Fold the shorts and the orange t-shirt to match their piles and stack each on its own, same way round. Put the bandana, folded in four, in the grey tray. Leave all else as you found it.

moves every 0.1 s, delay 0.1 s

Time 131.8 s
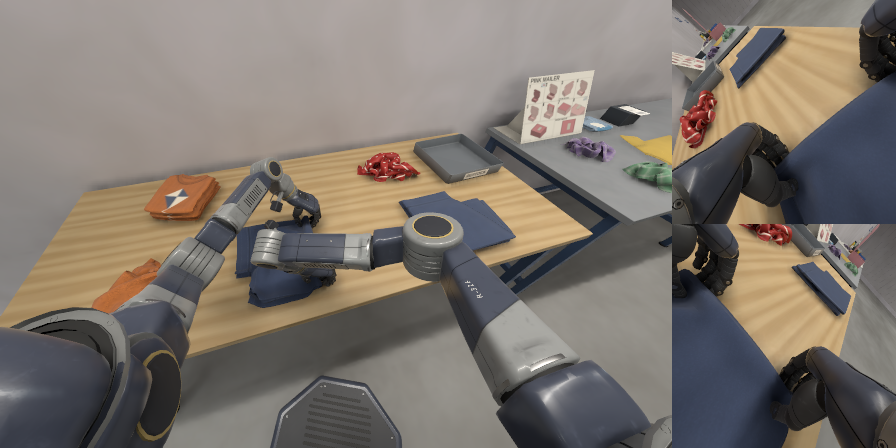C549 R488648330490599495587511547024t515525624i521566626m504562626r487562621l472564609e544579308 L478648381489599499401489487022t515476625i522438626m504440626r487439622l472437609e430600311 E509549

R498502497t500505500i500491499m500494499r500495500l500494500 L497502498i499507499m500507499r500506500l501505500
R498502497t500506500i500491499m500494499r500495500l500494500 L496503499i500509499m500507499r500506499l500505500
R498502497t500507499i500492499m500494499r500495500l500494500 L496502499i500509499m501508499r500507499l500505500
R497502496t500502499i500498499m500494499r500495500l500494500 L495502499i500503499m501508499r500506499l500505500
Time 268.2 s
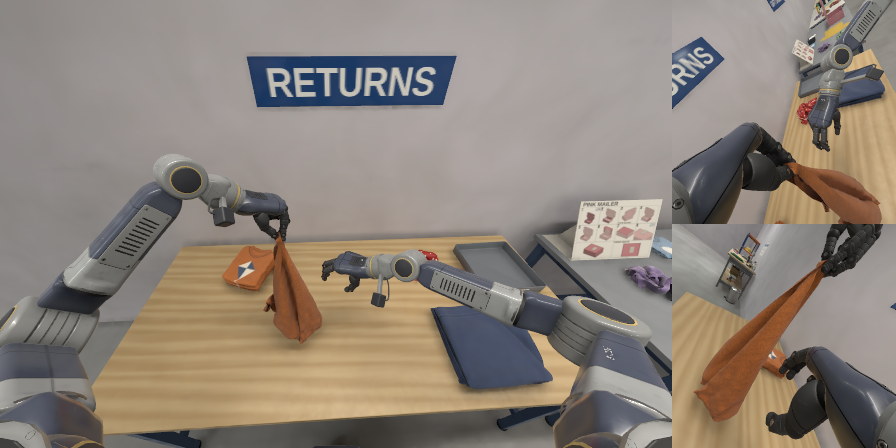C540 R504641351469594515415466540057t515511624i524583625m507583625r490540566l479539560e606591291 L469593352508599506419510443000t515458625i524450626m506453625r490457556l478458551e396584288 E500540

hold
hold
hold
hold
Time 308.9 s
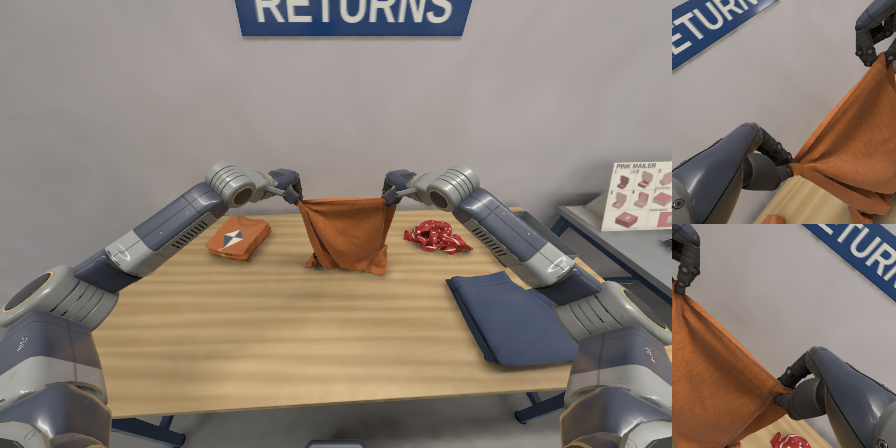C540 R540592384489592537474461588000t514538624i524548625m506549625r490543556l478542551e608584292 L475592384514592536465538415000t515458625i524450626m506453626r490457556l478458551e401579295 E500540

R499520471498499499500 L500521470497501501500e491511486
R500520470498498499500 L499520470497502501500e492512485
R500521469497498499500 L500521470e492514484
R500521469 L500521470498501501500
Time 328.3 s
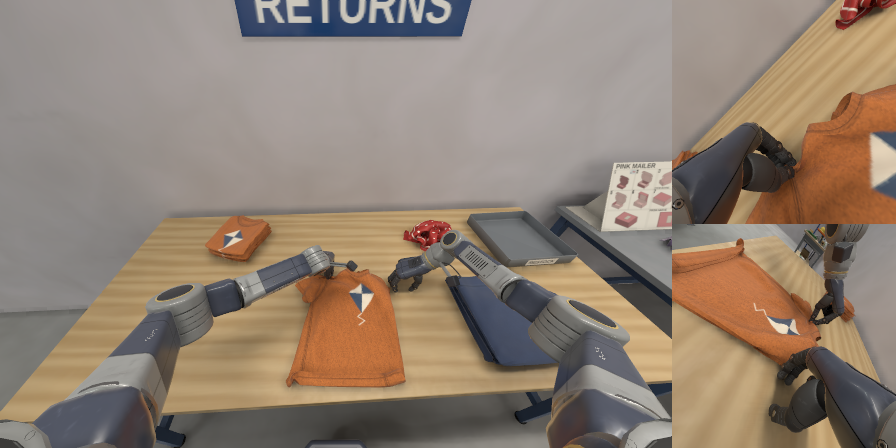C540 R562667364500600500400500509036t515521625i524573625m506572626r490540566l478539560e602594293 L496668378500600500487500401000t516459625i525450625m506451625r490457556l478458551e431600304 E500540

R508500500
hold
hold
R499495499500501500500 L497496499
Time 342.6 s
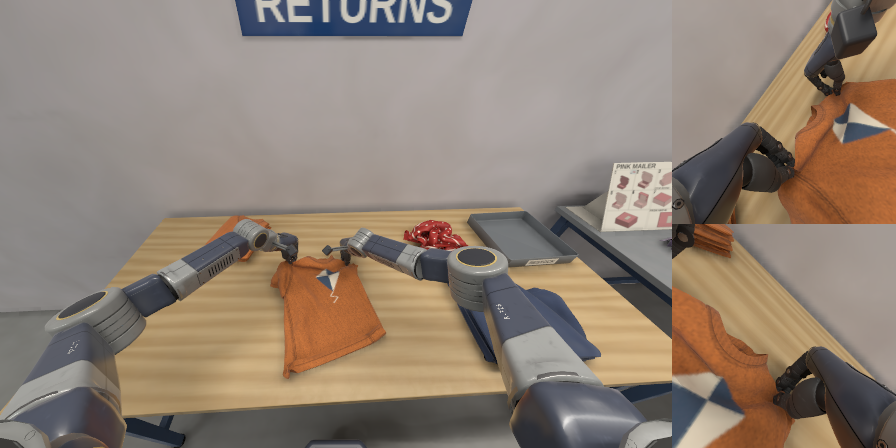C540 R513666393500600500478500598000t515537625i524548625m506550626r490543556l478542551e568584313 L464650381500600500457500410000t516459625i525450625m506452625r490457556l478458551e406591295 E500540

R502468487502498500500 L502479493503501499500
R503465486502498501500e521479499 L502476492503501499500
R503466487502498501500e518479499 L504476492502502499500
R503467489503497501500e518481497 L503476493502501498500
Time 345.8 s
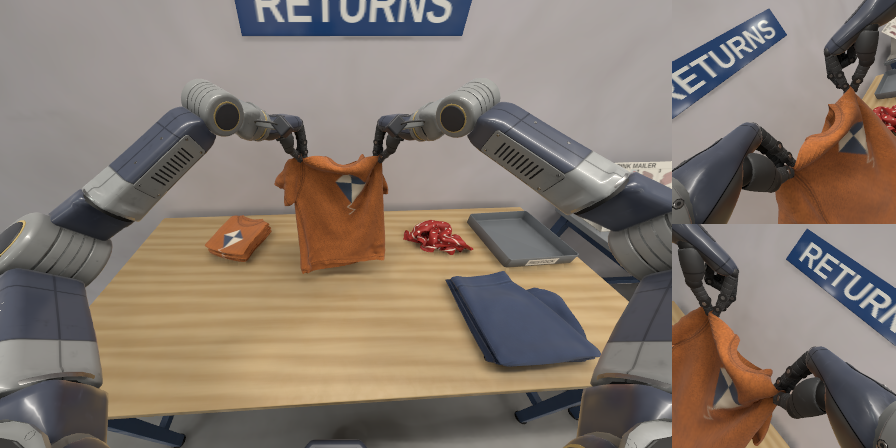C540 R531558389483592536460460582000t515538625i524548625m506550626r490543556l478542551e605546297 L481558389519592535456540420000t516459625i525451625m506452625r490457556l478458551e407557303 E500540

L500497501
hold
R500499498 L500499498
hold
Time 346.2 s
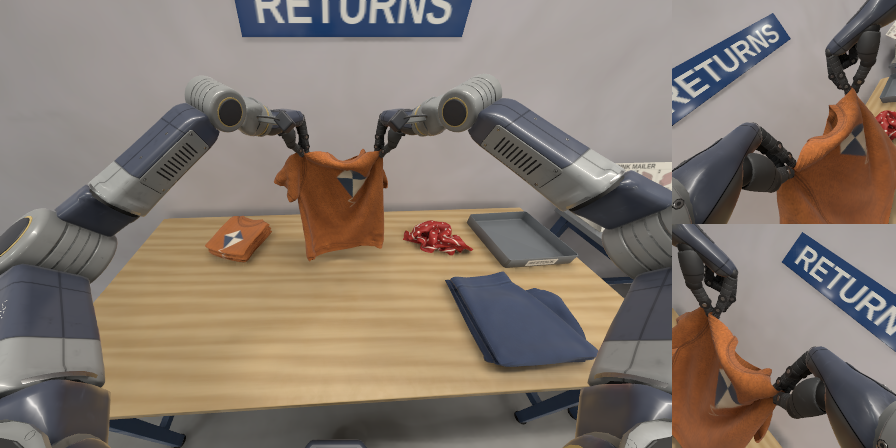C540 R532556391482591538460458582000t515538625i524548625m506550626r490543556l478542551e604546298 L482556391520591537457542420000t516459625i525451625m506452625r490457556l478458551e408556304 E500540

hold
hold
L499499498
hold
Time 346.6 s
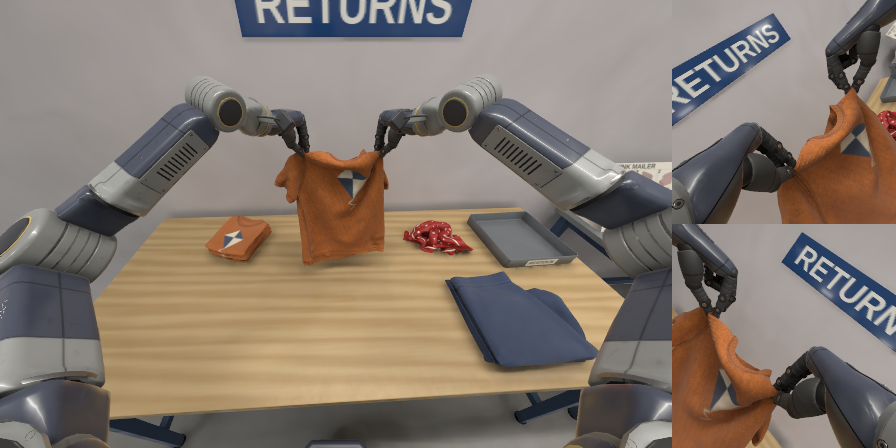C540 R532556391482591538460458582000t515538625i524548625m506550626r490543556l478542551e604546298 L482556391520591537457542420000t516459625i525451625m506452625r490457556l478458551e408556303 E500540

hold
hold
hold
hold
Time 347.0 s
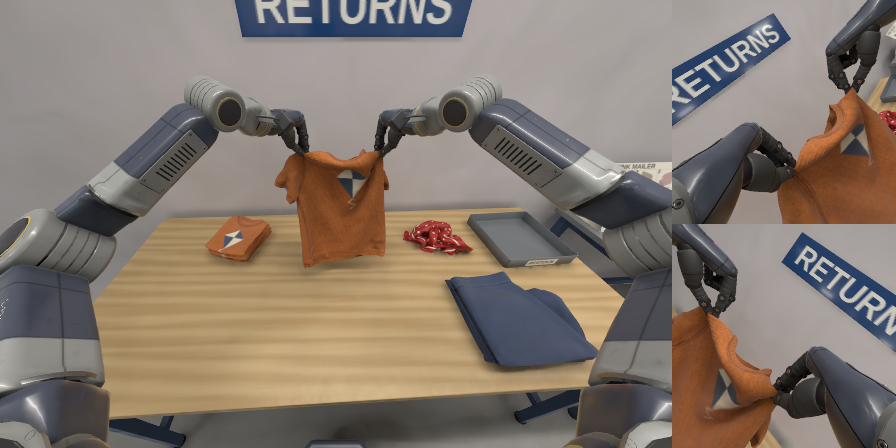C540 R532556391482591538460458582000t515538625i524548625m506550626r490543556l478542551e604546298 L482556391520591537457542420000t516459625i525451625m506452625r490457556l478458551e408556303 E500540

hold
hold
hold
hold
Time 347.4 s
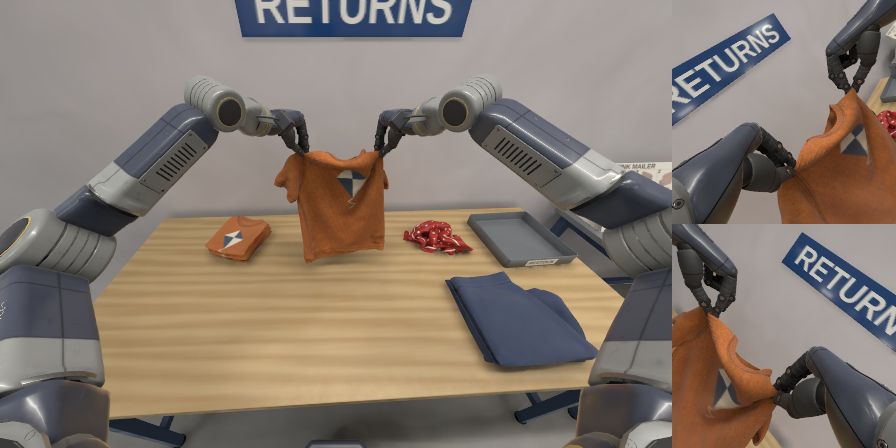C540 R532556391482591538460458582000t515538625i524548625m506550626r490543556l478542551e604546298 L482556391520591537457542420000t516459625i525451625m506452625r490457556l478458551e408556303 E500540

hold
hold
hold
hold
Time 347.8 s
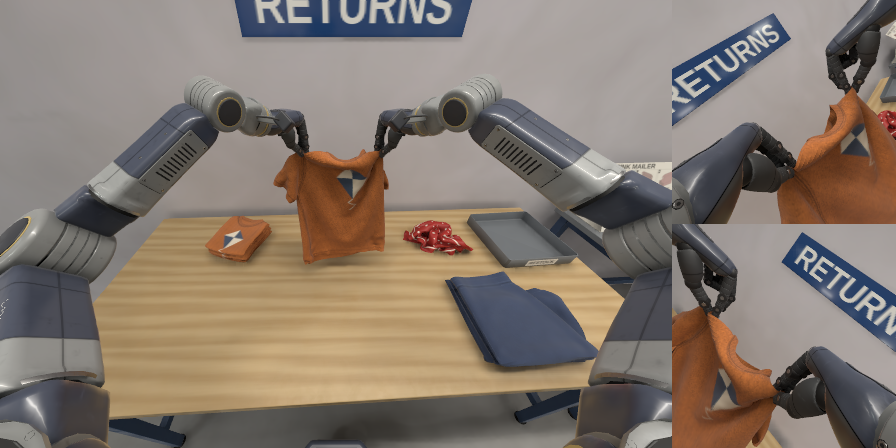C540 R532556391482591538460458582000t515538625i524548625m506550626r490543556l478542551e604546298 L482556391520591537457542420000t516459625i525451625m506452625r490457556l478458551e408556303 E500540

hold
hold
hold
hold
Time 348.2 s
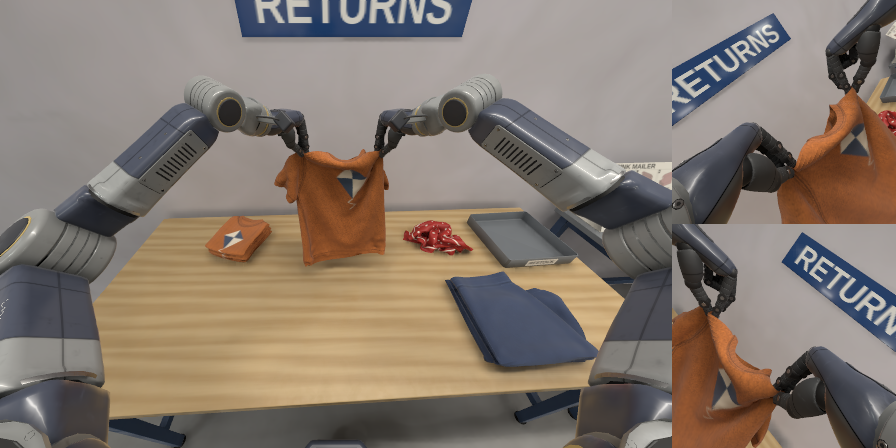C540 R532556391482591538460458582000t515538625i524548625m506550626r490543556l478542551e604546298 L482556391520591537457542420000t516459625i525451625m506452625r490457556l478458551e408556303 E500540

hold
hold
hold
hold
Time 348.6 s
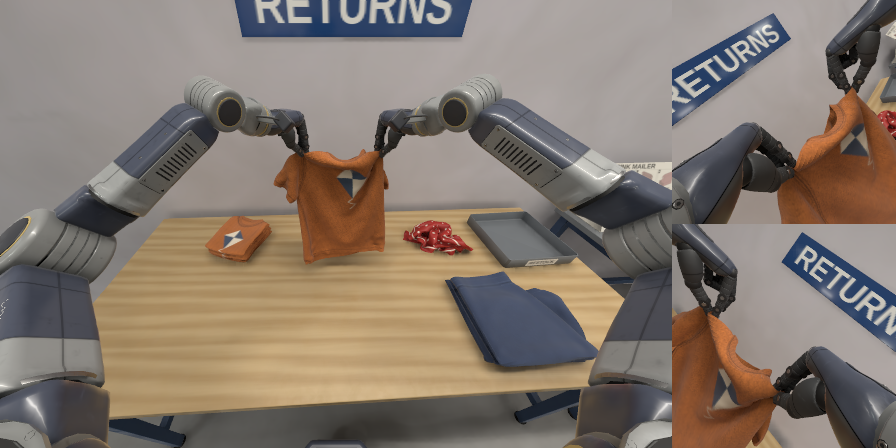C540 R532556391482591538460458582000t515538625i524548625m506550626r490543556l478542551e604546298 L482556391520591537457542420000t516459625i525451625m506452625r490457556l478458551e408556303 E500540

hold
hold
hold
hold
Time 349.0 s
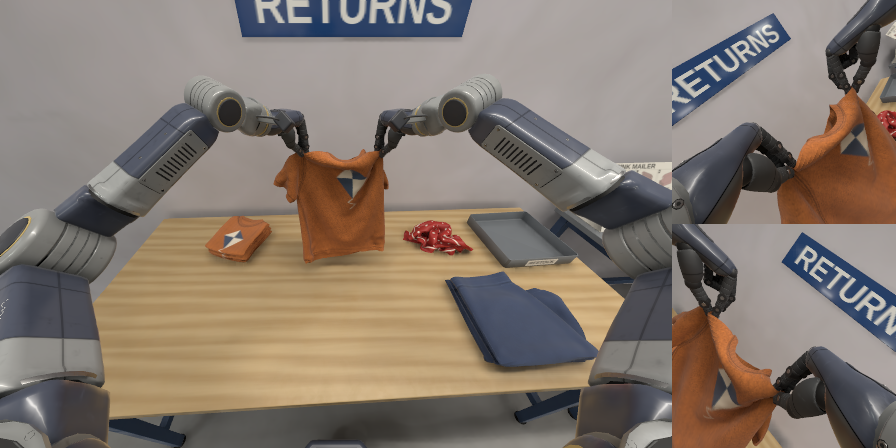C540 R532556391482591538460458582000t515538625i524548625m506550626r490543556l478542551e604546298 L482556391520591537457542420000t516459625i525451625m506452625r490457556l478458551e408556303 E500540

hold
hold
hold
hold
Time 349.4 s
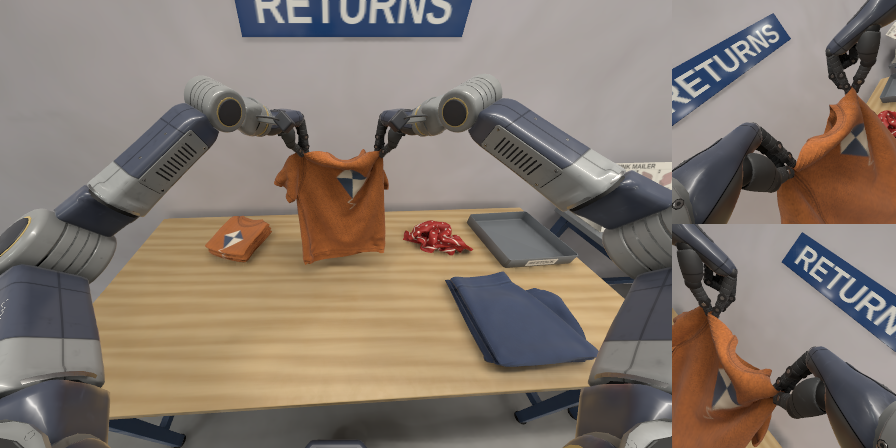C540 R532556391482591538460458582000t515538625i524548625m506550626r490543556l478542551e604546298 L482556391520591537457542420000t516459625i525451625m506452625r490457556l478458551e408556303 E500540

hold
hold
hold
hold
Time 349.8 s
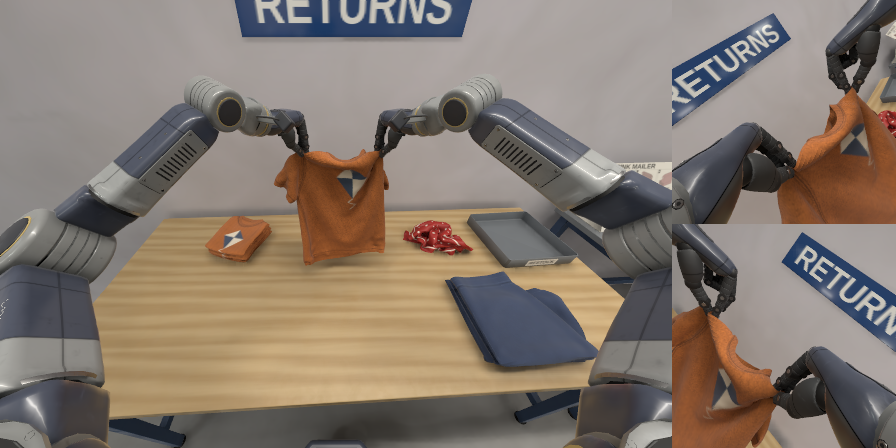C540 R532556391482591538460458582000t515538625i524548625m506550626r490543556l478542551e604546298 L482556391520591537457542420000t516459625i525451625m506452625r490457556l478458551e408556303 E500540

hold
hold
hold
hold
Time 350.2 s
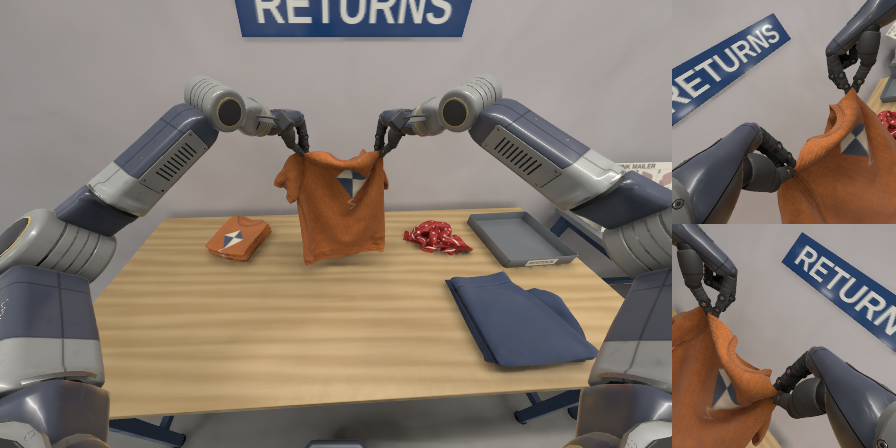C540 R532556391482591538460458582000t515538625i524548625m506550626r490543556l478542551e604546298 L482556391520591537457542420000t516459625i525451625m506452625r490457556l478458551e408556303 E500540

hold
hold
hold
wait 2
R500500501501500500500 L499501501
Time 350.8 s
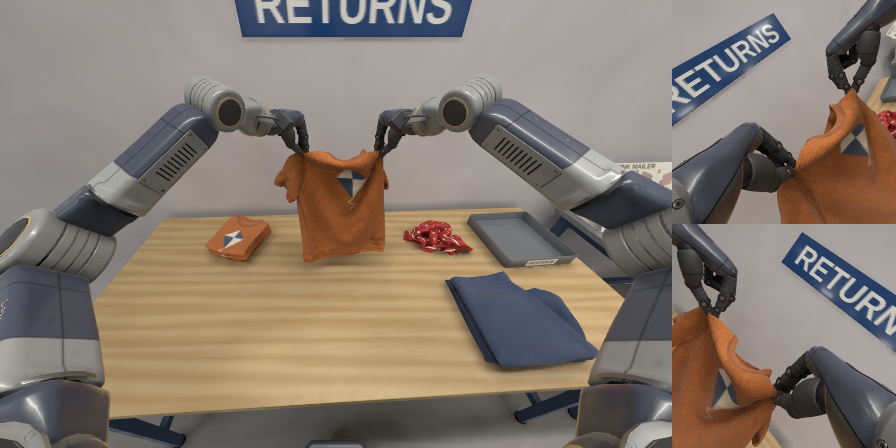C540 R532556391482591538460458582000t515538625i524548625m506550626r490543556l478542551e604546298 L482556391520591537457542420000t516459625i525451625m506452625r490457556l478458551e408556303 E500540

R499502504 L498502504501499500500
R499504508502501501500 L497504508502498499500
R499505511 L497505511
R498505511502501501500 L496506512502499499500
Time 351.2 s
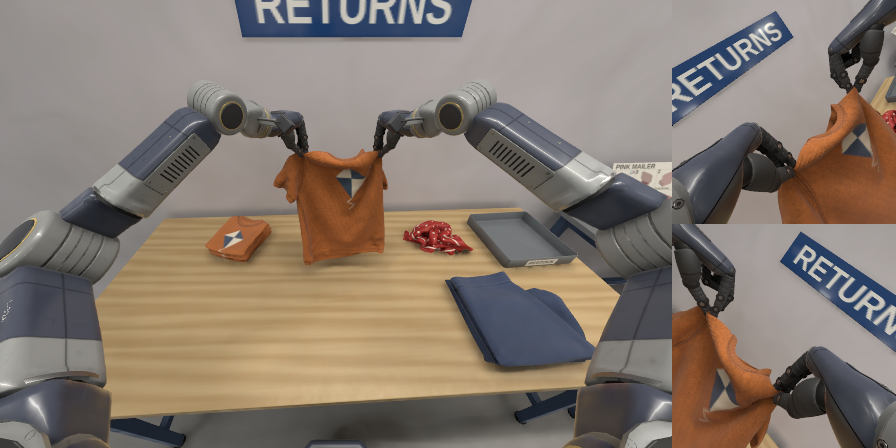C540 R532558394482590540461456581000t515538625i524548625m506550626r490543556l478542551e604547299 L481558394520590539459544420000t516459625i525451625m506452625r490457556l478458551e409557304 E500540

R498505511503502501500 L496506511503499499500
R499505511503502501500 L496505511503498499500
R498505511503501501500 L496504511502498499500
R498505511503501501500 L496505511502498499500
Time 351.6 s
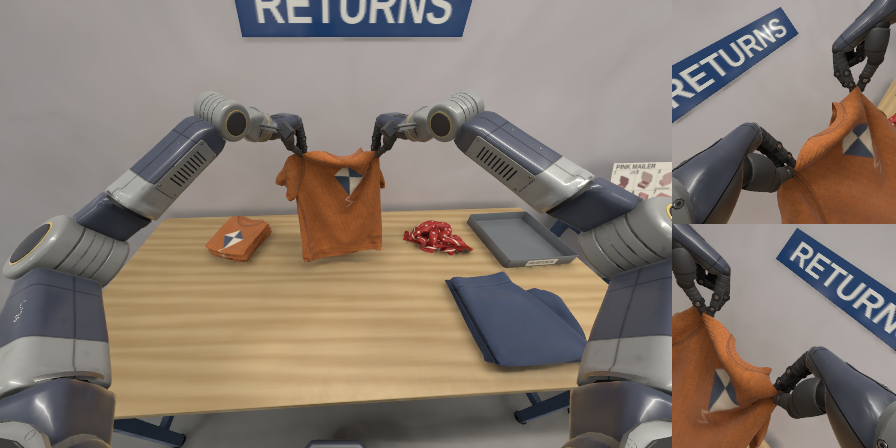C540 R531560400481588543464453581000t515538625i524548625m506550626r490543556l478542551e602550301 L479560400520588542461547421000t516459625i525451625m506452625r490457556l478458551e410560305 E500540

R499505511502501501500 L496505511502499499500
R499505511502502502500 L496505511503499499500
R498506511503502502500e494504504 L496505511503498499500
R499505511503501501500 L496505511502498499500e505504503
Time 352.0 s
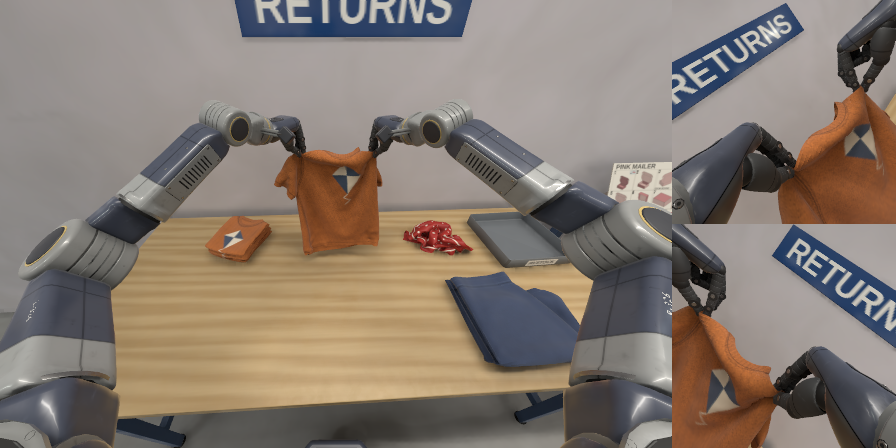C540 R530563406480587546467450580000t515538625i524548625m506550626r490543556l478542551e599553303 L477563405521587545463550422000t516459625i525451625m506452625r490457556l478458551e411563306 E500540

R499504510502501500500 L497504510502499499500e505502503
R499504508502501501500 L497503508502499499500e504503502
R499503505502501501500 L498503506502499499500e504504502
L499501502
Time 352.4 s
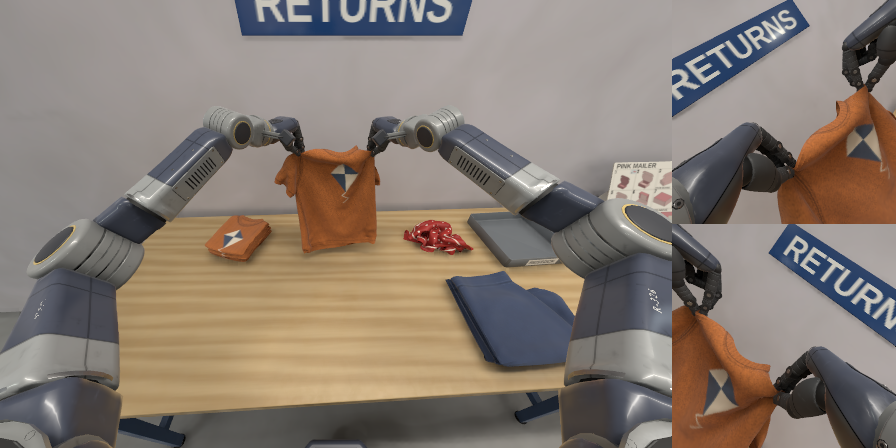C540 R530564410480585549468447579000t515538625i524548625m506550626r490543556l478542551e597553305 L476565410521585548465552422000t516459625i525451625m506452625r490457556l478458551e413564306 E500540

R500499499
hold
hold
L500499499
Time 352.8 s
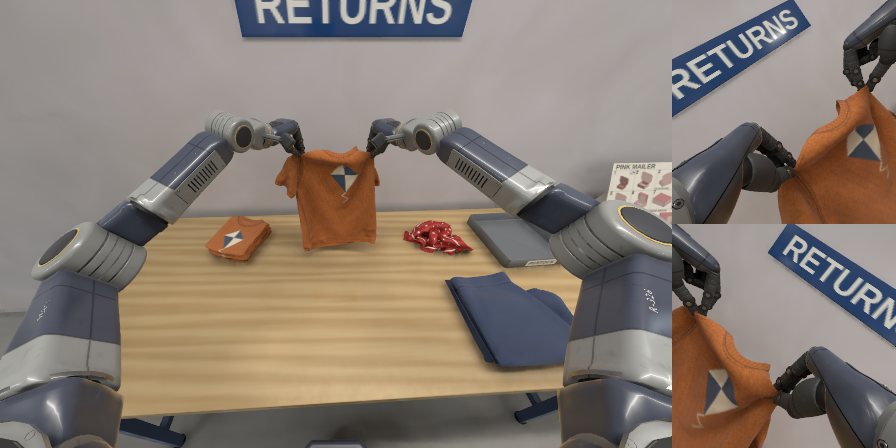C540 R530565411480585550468447578000t515538625i524548625m506550626r490543556l478542551e597554305 L476566411521585549466553423000t516459625i525451625m506452625r490457556l478458551e413565307 E500540

hold
hold
hold
hold
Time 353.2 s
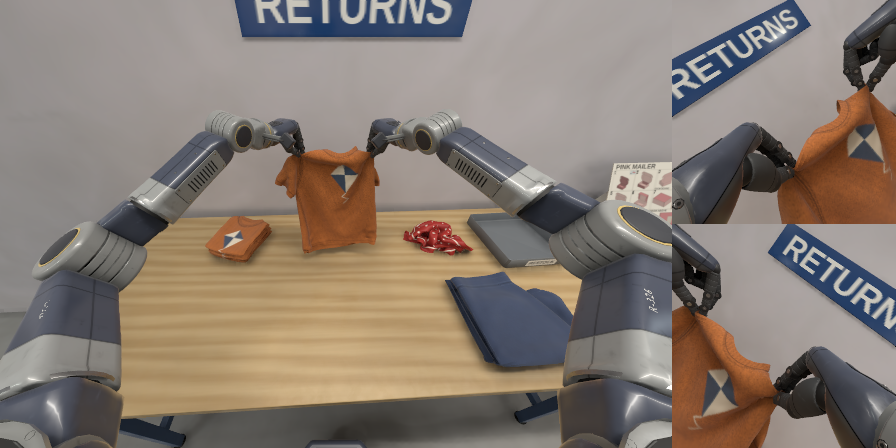C540 R530565411480585550468447578000t515538625i524548625m506550626r490543556l478542551e597554305 L476566411521585549466553423000t516459625i525451625m506452625r490457556l478458551e413565307 E500540

hold
hold
hold
hold
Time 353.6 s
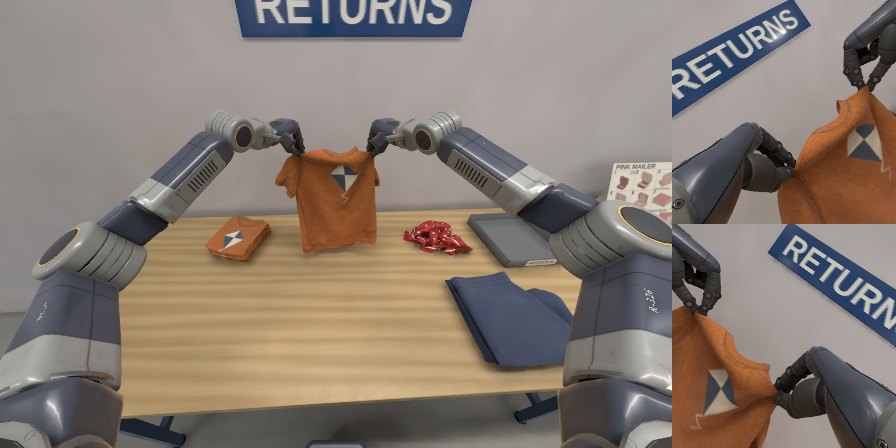C540 R530565411480585550468447578000t515538625i524548625m506550626r490543556l478542551e597554305 L476566411521585549466553423000t516459625i525451625m506452625r490457556l478458551e413565307 E500540

hold
hold
hold
hold
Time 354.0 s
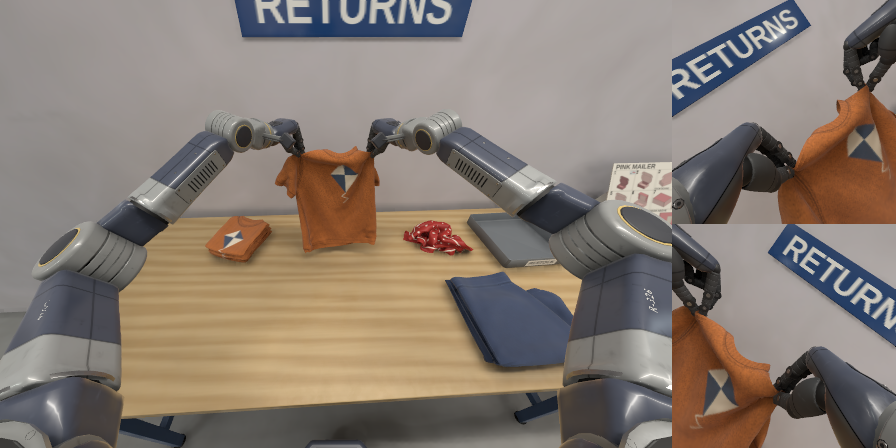C540 R530565411480585550468447578000t515538625i524548625m506550626r490543556l478542551e597554305 L476566411521585549466553423000t516459625i525451625m506452625r490457556l478458551e413565307 E500540

hold
hold
hold
hold
hold
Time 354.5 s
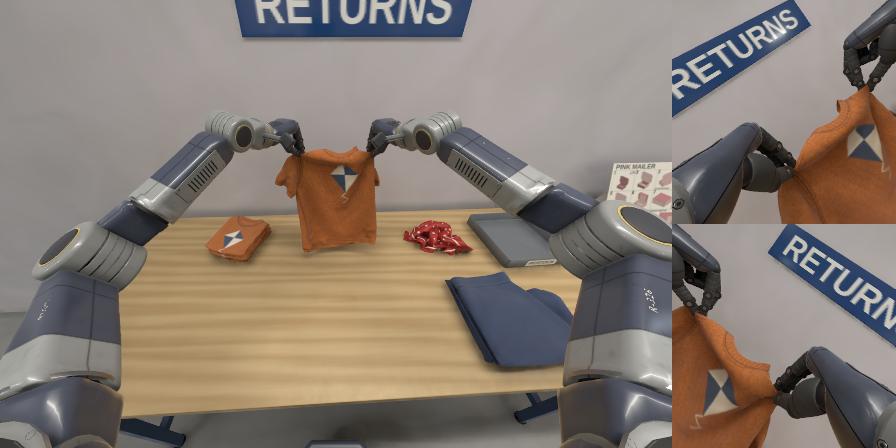C540 R530565411480585550468447578000t515538625i524548625m506550626r490543556l478542551e597554305 L476566411521585549466553423000t516459625i525451625m506452625r490457556l478458551e413565307 E500540

hold
hold
hold
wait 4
Le504505502
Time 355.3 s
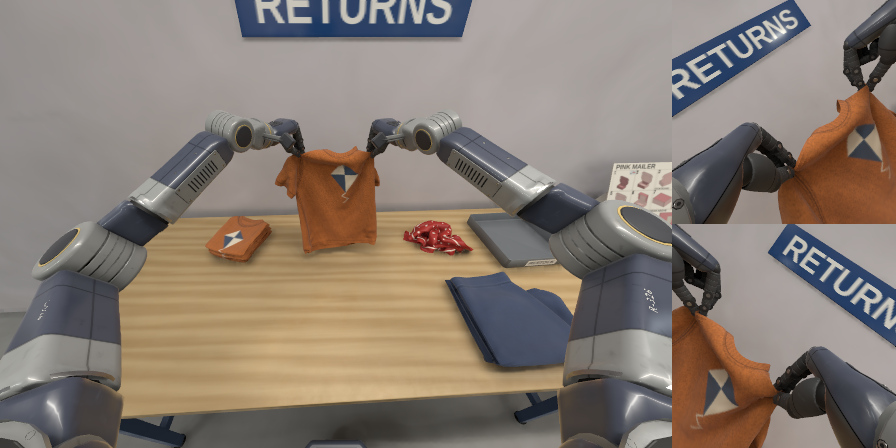C540 R530565411480585550468447578000t515538625i524548625m506550626r490543556l478542551e597554305 L476566411521585549466553423000t516459625i525451625m506452625r490457556l478458551e413565307 E500540

Le510516505
Le514522506
Le518524507
Le520522507
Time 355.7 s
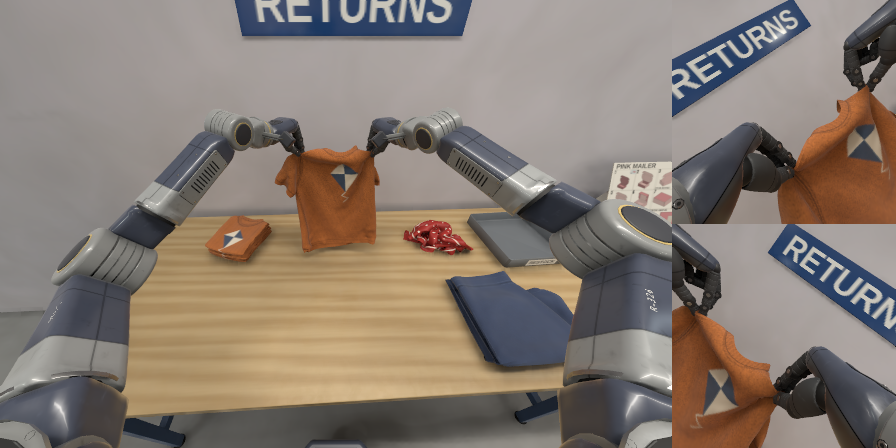C540 R530565411480585549468447578000t515538625i524548625m506550626r490543556l478542551e596554305 L476565411521585549466553423000t516459625i525451625m506452625r490457556l478458551e416570308 E500540

Le521521506
Le522518506
Le524518505
Le525515505
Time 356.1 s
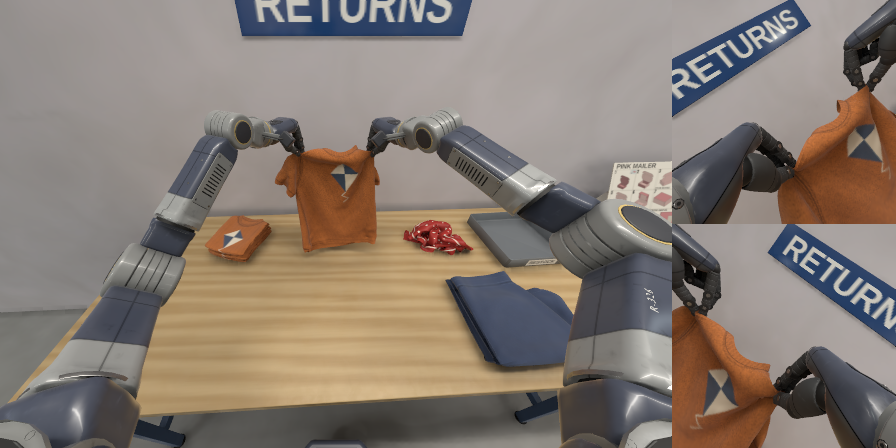C540 R530565411480585550468447578000t515538625i524548625m506550626r490543556l478542551e596554305 L476565411522585548466553423000t516459625i525451625m506452625r490457556l478458551e424579310 E500540

Le526514504
Le526511504
Le527510503
Re497506503 Le524506503
